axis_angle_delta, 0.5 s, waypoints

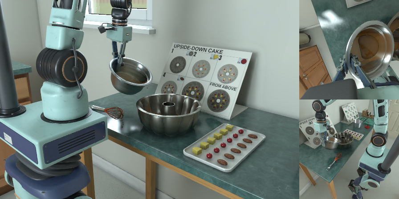R 415 195 195, -1 11 -99, 3 -99 -11, 10. Base. Camera -386 -697 473, 71 62 -34, 66 -75 0

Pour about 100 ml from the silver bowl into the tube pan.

position: 4.3 7.4 -5.1; rotation: -1.00 -0.04 -0.02 18.0; gripper: 0.0
base: 0.0 0.0 0.0
